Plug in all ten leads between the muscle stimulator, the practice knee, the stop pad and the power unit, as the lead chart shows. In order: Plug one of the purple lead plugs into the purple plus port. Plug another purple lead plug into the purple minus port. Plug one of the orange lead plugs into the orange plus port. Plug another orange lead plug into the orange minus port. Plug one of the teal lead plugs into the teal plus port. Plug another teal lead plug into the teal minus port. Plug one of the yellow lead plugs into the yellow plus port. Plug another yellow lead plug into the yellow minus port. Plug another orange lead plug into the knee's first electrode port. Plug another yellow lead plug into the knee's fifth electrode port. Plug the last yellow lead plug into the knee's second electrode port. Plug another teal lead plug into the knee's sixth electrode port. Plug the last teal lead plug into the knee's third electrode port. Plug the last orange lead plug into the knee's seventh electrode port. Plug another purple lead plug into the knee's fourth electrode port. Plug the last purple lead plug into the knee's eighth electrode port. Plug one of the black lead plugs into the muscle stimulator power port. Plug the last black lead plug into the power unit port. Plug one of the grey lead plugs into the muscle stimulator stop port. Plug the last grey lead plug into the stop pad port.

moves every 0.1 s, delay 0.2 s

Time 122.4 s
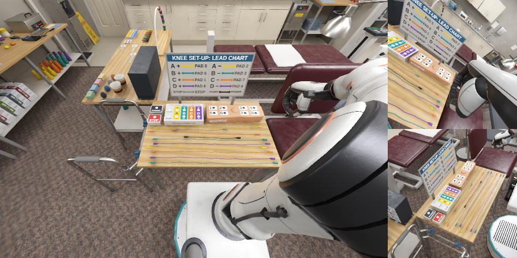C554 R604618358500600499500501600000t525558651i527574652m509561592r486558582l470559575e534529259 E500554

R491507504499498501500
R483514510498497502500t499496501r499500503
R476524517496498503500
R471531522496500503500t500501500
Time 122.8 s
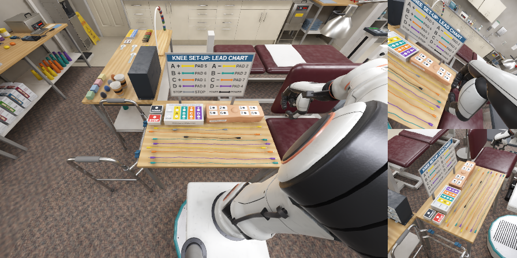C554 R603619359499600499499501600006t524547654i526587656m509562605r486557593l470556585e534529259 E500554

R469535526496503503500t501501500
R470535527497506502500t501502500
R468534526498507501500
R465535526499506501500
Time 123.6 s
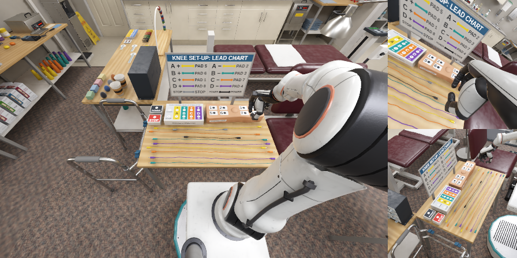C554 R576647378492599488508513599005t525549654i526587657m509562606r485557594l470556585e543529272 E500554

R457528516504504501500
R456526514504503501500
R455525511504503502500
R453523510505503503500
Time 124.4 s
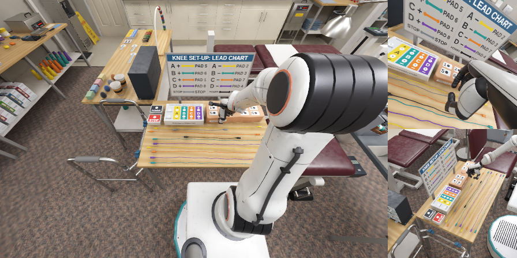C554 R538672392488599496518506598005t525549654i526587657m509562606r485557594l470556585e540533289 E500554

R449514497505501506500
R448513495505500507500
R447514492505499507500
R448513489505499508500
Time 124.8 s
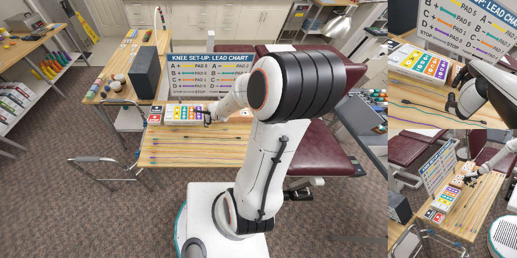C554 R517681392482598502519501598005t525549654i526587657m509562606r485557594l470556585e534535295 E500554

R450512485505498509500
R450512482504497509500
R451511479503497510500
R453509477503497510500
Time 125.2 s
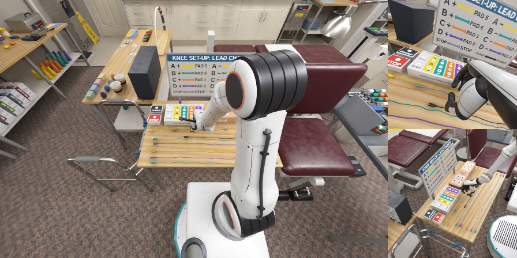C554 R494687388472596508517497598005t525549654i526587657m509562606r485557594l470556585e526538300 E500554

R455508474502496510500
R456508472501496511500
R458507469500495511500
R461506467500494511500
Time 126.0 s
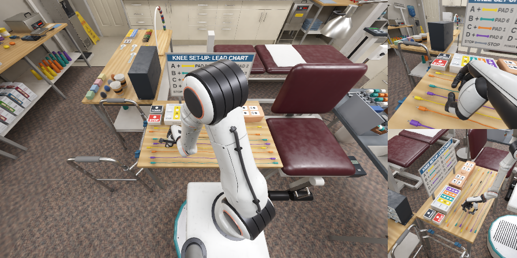C554 R455695364447585507507497600005t525549654i526587657m509562606r485557594l470556585e508545303 E500554

R496505487498497500500
hold
hold
hold
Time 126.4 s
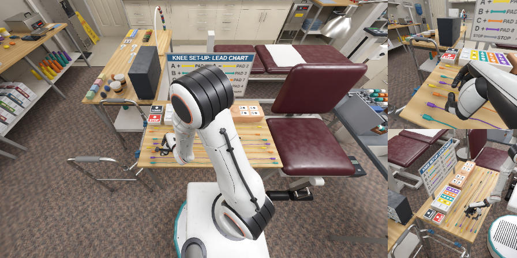C554 R449699353446584500501500600005t525549654i526587657m509562606r485557594l470556585e503547303 E500554

hold
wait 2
R501498499
hold
hold
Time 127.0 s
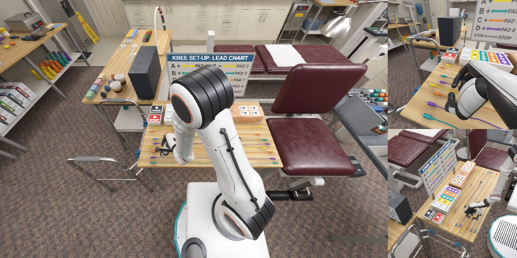C554 R449699353446584500500500600005t525549654i526587657m509562606r485557594l470556585e503547303 E500554

hold
R499489502
R496480508500500499500
R489485523500500496500
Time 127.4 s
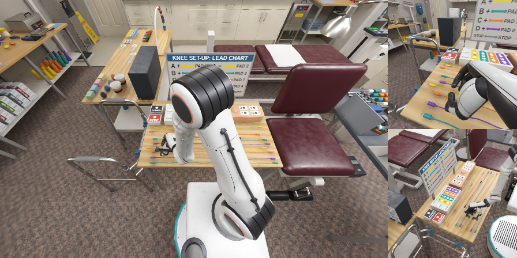C554 R449699353446584500500500600005t525549654i526587657m509562606r485557594l470556585e503547303 E500554

R482499535500500495500
R482518533500500494500
R488530523500500495500
R495530511501500497500
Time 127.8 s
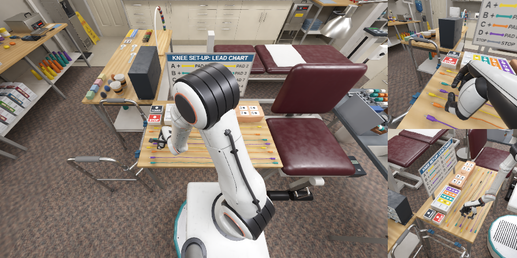C554 R443696364450587500500500600005t525549654i526587657m509562606r485557594l470556585e505545301 E500554

R499523504
R501511500501501499500
R501502499
hold
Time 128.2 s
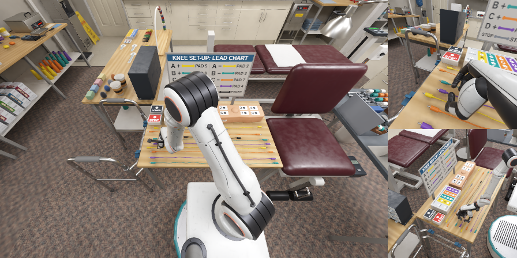C554 R441708369454589499499501600005t525549654i526587657m509562606r485557594l470556585e498554309 E500554

hold
R494507502500500502500
R487515505500500505500
R486518506500501507500
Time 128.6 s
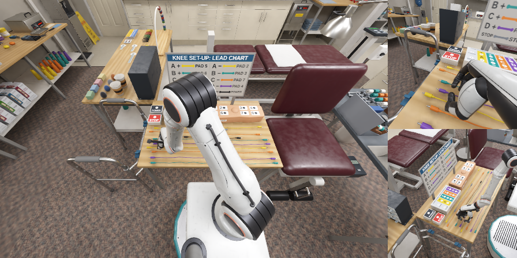C554 R440708369454589500500500600005t525549654i526587657m509562606r485557594l470556585e497555310 E500554

R488517506501501508500
R494515503
R499512500500500502500
R501506499i500499500
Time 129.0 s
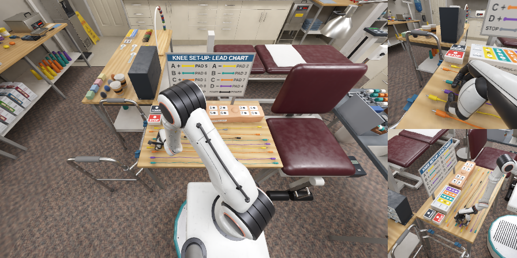C554 R434716372447584500501500600005t525549654i526587657m509562606r485557594l470556585e492564315 E500554

Rt499501501i499499501
Rt499500500i499500500
Rt500506498i501495497m500500497r500501497l500500497
Rt500512496i502489495m500499495r500500496l501500496
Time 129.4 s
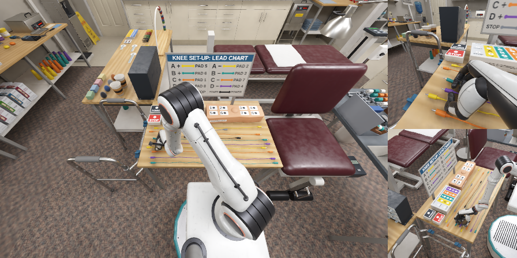C554 R434717372446584501500500600004t526549654i526586656m509562606r485557594l470556585e491567317 E500554

R501504499t500510497i502491497
Rt499504499i500496499m500500495r500500496l501501496
R501503498t499500501i500499501m500500495r501501496
Rr500501496l501501496
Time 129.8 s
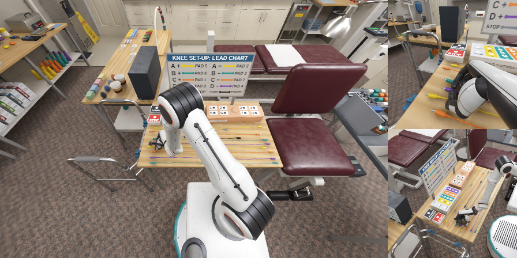C554 R434718372446584501500500600000t526554652i527581654m509561601r485557590l470556581e491567317 E500554

Rm500500496r500501496l500501497
Rm500500496r500501496l500501497
Rt499501500m500500496r500501496l500501497
Rm500501497r500501497l500501497
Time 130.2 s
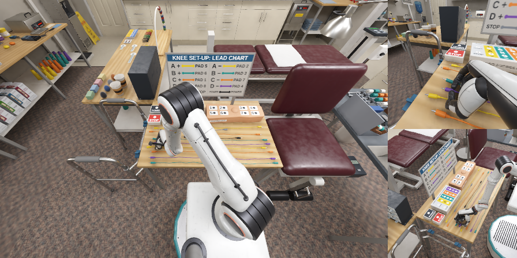C554 R434717372446584501500500600000t526554653i526581655m509561596r486558586l470557577e491567317 E500554

hold
R501500498t500505498i501494498m500501501r500501500l501500500
R501493498t501512495i502488495
R502483499500500500500t502517492i503484492m500501500r500501499
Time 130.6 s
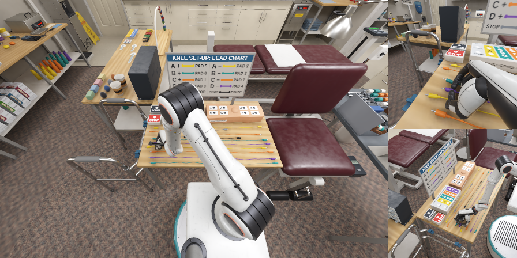C554 R434717372446584501501500600000t526554653i526581655m509563592r486559582l469559574e491567317 E500554

R503472501501500498500t501514494i502487494m500501497r499502498l500501498
R505466503501499495500t500510496i501490496m500501496r499501497
R507464506502498492500t500508496i500492496r499501497
R509468508502497490500t500510495i501490495l500500499
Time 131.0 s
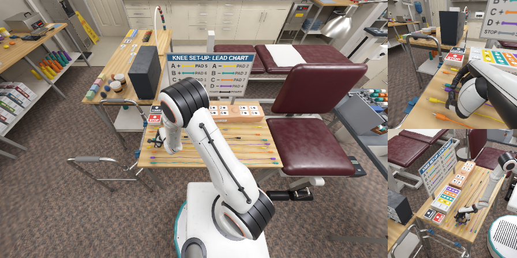C554 R434711372447585501501499600000t526554654i528580656m509563592r486560582l470559574e494561314 E500554

R509474508502497489500t501512494i502489494r500501499
R509481508502498489500t501514493i502487493
R509484508503498490500t502516491i503485491
R509486507503497491500t502518490i503483490
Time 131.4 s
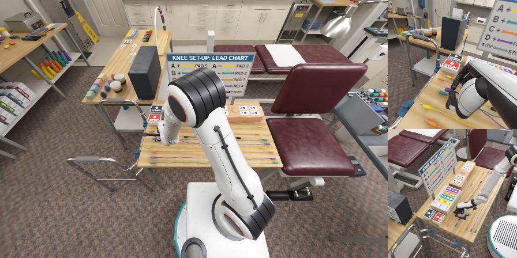C554 R439697376461592502497496600000t525554654i526580656m509564589r485561579l468559572e500550306 E500554

R509487508502497491500
R510488509502498491500t502518491i503484491
R511489509502498492500t502515493i503487493
R511490509502498492500t501512494i502488494
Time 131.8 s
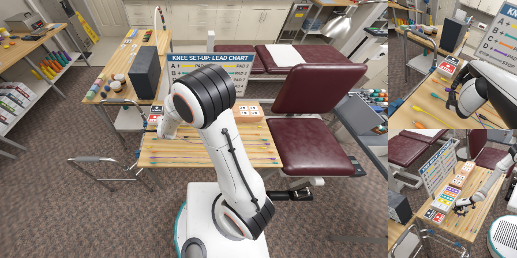C554 R443692380474596504492493599000t525554654i526580656m509564589r486561579l468559572e504546302 E500554

R512491510503498491500t501508496i502492496m500501499r500501499
R512491511503498490500t501509495i502491495
R514491511503498490500t501508496i502492496
R515491513503498489500t501510495i501490495m500499501
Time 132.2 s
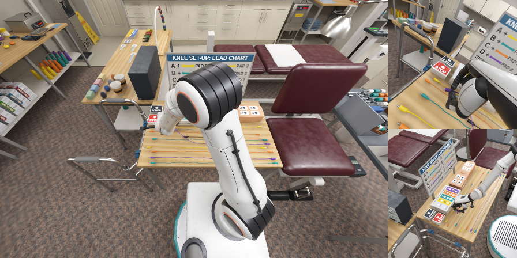C554 R449688385486599507488491599000t525554654i526580656m509564588r486561579l469559572e506544301 E500554

R517491515503497487500t501508496i501492496
R519492517504496485500t501510495i502490495
R522492519505496484500t501509495i502491495
R524493521505497483500t501511494i502489494
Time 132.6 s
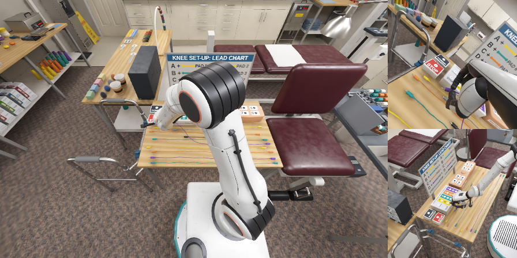C554 R456684391503599511483489598000t525554654i526580656m509564589r486562579l469559572e507544301 E500554

R524493522505497483500t501513493i502487493r499500500
R524494522505496483500t501515492i502485492
R524495522505496483500t502517491i503484491
R525497522505496482500t503519490i504482490
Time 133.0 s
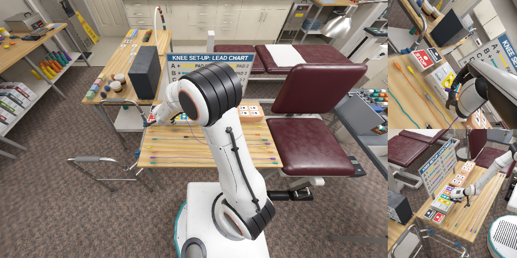C554 R467681401526595519474488596000t525554654i526580656m509564589r485562579l468559572e507545303 E500554

R524497523505496482500
R524497523505496483500i503481489
R525498522505496483500
R524499521505496483500
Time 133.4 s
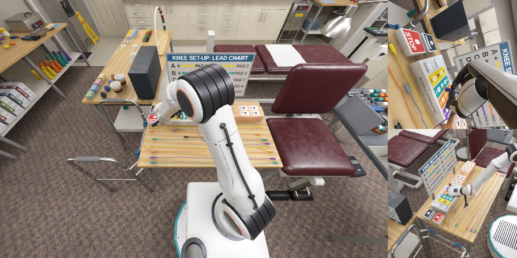C554 R479680412549583527466490593000t525554654i526580656m509564589r485561579l468559572e505549308 E500554

R524501521506496483500
R525501522506495483500
R525502522505495483500
R527503523505496483500
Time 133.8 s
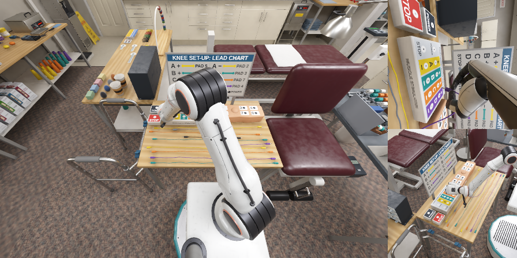C554 R491679422566566535458494591000t525554655i526580656m509564589r485561579l468559572e503555314 E500554

R530506526505496484500
R529509524504497488500
R526512519503498493500
R519512512502498497500
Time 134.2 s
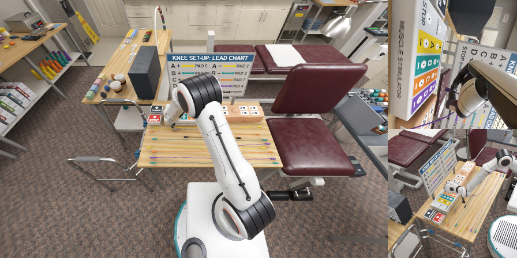C554 R502680432577549542452499588000t525554655i526580656m509564589r485561579l468559572e503562322 E500554

R512509507
R507506503t502518490i504483490
R503503501t501514493i502487493m500501499r500501499
Rt501509495i502491495m500501498l500501499
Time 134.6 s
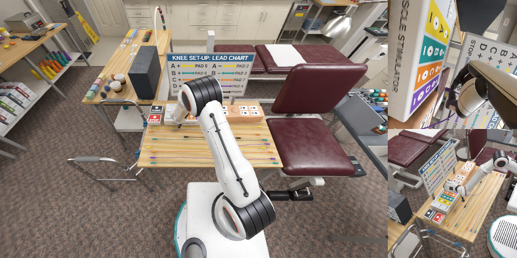C554 R511685439579542544451501587000t525554655i526580656m509564589r485561579l468559572e505568328 E500554

R501499499i502491496m500501499
Rl501500500
Rt500509496
R501500499
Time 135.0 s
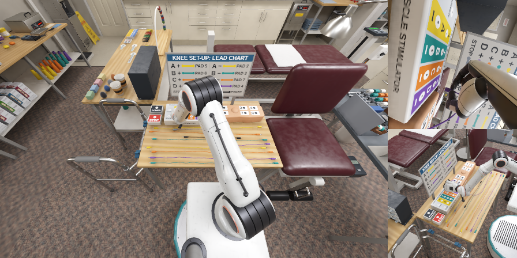C554 R511686440579542545450500587000t525554654i526580656m509565588r485562578l468560571e505569329 E500554

R501504499501500501500m500499501r500499501
R501509500501500503500
R501511500501500503500
R502509500501500502500
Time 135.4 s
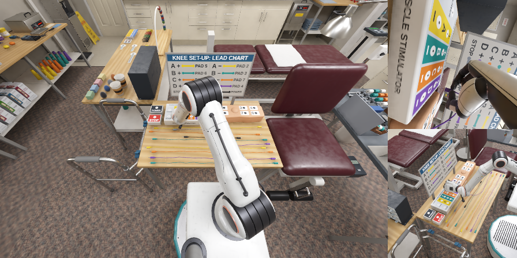C554 R511687440578543545451499587000t525554655i526580657m509564588r485561579l468560572e505570329 E500554

R502507499501500501500
R501506499
R500506499
R500505499
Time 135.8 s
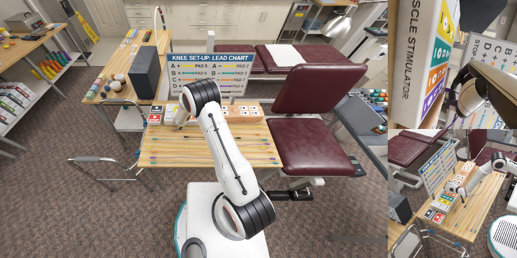C554 R511691440577544545451497587000t525554655i526580657m509564589r486561579l468560572e505572331 E500554

Rt501510495i501490495
Rt503512494i502488493
R502502498t504514493i503487492
Rt503513493
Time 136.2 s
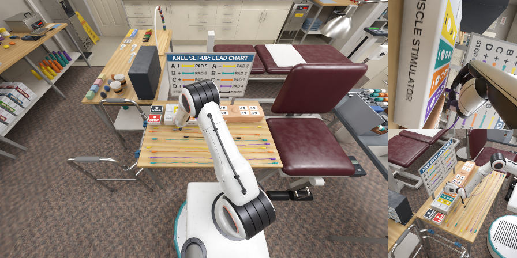C554 R511693440577544546451497587000t523554655i526580657m509564589r486561579l468560572e504574332 E500554

Rt502511494i502490494r500501499
Rt502513494i501487493
R501501497t502515492i502486491
R501501499t503517491i503484490
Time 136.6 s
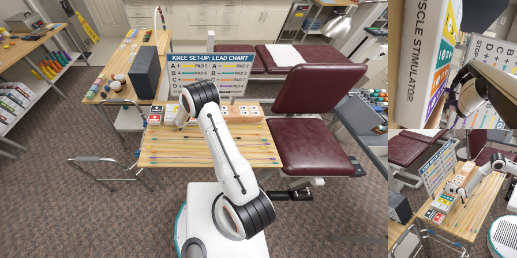C554 R511693440577544546451497587000t525554655i527580657m509564589r486561579l468560572e504574332 E500554

R502501500t503519490i503482489
Rt503519489i502481488
R502502497
hold
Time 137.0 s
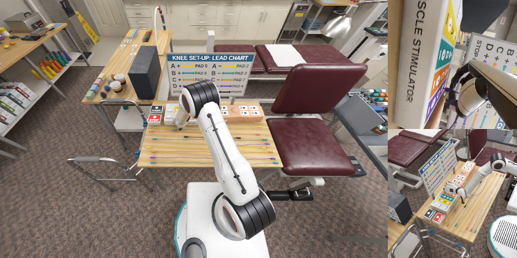C554 R511693440577544546451496587000t525555655i533580657m509564589r486562579l469560572e504575332 E500554

hold
hold
Rt505514492i501484490
Rt502505498i500495498
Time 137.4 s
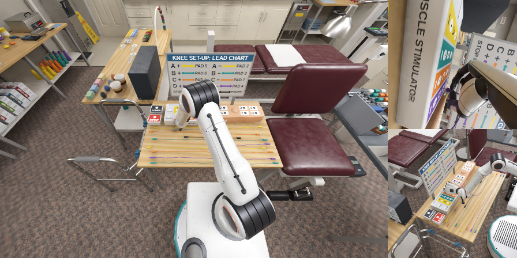C554 R511694440577544546451497587000t522555655i529581657m509564589r486562579l469560572e504575332 E500554

Rt500499500i500501500
Rt499498500
R501500498t500497500i500502500
Rt500497500i500503500
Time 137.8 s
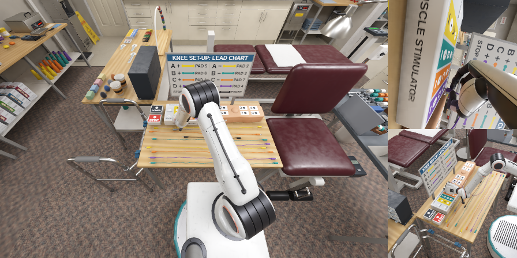C554 R511694440577544545451497587000t522555655i529581657m509564589r486562579l469560572e504575332 E500554

Rt501495500i498504500m500499506r500498505l501498505
Rm500499508l500498504
Rt502497500i498502500m500499508r500497510l501497508
Ri498500499m499500509r500499504l500499503
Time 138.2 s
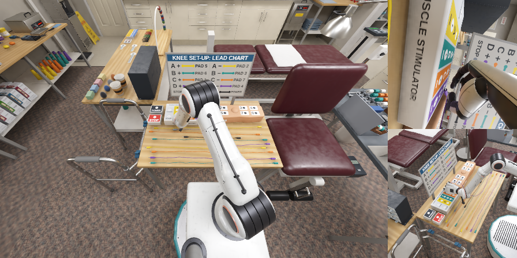C554 R511694439577544545451497587001t522551655i529584657m509563590r486561580l469559572e504575332 E500554

R501498500m499500508r500500503l502497505
R501495501502500499500m500499507r500500503l501498504
R501492502503499498500m500500503
R500492501503499498500m500500502r500500503
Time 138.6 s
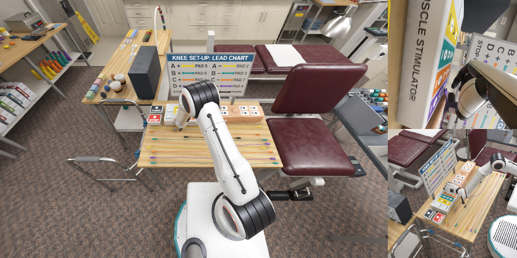C554 R511694440577544546451497587005t524548655i526586656m509562603r486559588l469555580e504575332 E500554

R501492500503499498500r500500503l501501502
hold
Rr500499502
R501499499501500500500
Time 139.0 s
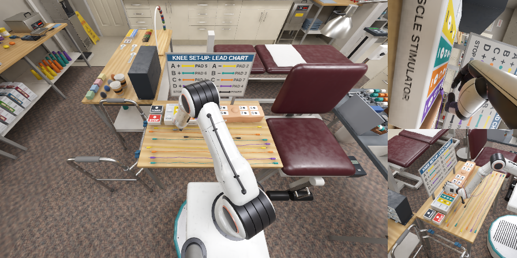C554 R511691441578540549449495586004t524548655i525586656m509562605r486559592l470555584e504575332 E500554

Rr500499501
hold
R501498500t500498500i499502500
R501496500499501503500
R502494500497502506500
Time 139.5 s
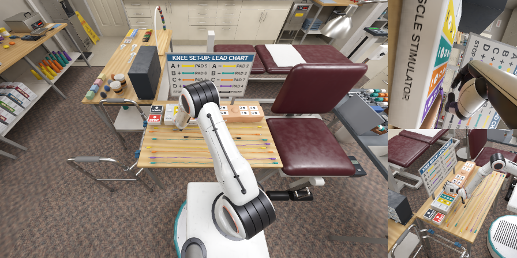C554 R511691440578539549449494586004t524548655i525586656m509562605r486558594l470555584e504575332 E500554

R503494502496503509500
R504497504495504512500
R504501504495504513500
R504502503495504514500
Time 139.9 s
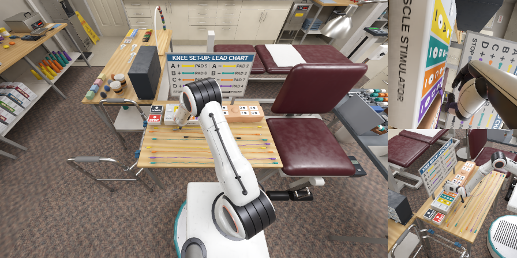C554 R511690441576545546451494587007t524546655i525587657m509562606r486557594l470555584e506571331 E500554

R503503501495504513500
R502503501495503512500
R502503500496502510500
R502502500498501507500
